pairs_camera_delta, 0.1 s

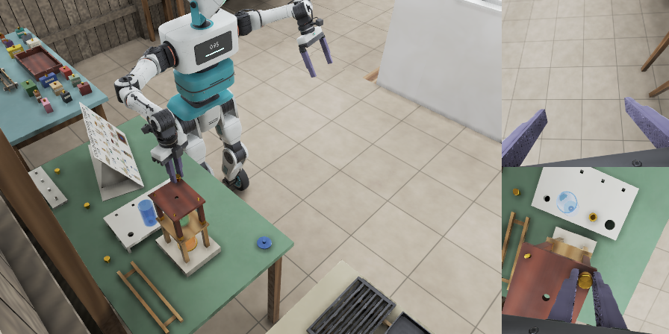R -267 34 1447, 3 70 71, 57 -60 56, 23. L 316 -445 1795, 41 82 39, -63 57 -53, 128. Base. Camera 2112, -3 -70 -72

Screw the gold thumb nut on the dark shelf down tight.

R: position x=+0 y=+3 z=+4 rotation rx=+0.4 ry=+0.0 rz=+0.1 grip=+10 | L: position x=+0 y=+1 z=+0 rotation rx=+0.1 ry=+0.0 rz=+0.0 | base forward=+0 left=+0 turn_left=+0.0
